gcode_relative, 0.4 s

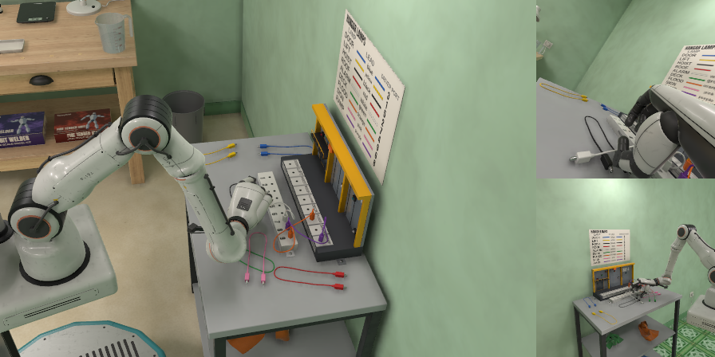R 625 49 853, 42 52 -74, 56 50 66, 11, tips 25 44 155, 25 90 156, 9 62 105, -14 57 94, -31 56 85. Base. Camera 66 -1074 2033, 37 66 -65, 89 -45 4

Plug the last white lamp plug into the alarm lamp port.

G91 G1 X-11.2 Y3.5 Z-2.5 A2.6 B6.7 C13.8 S10.7
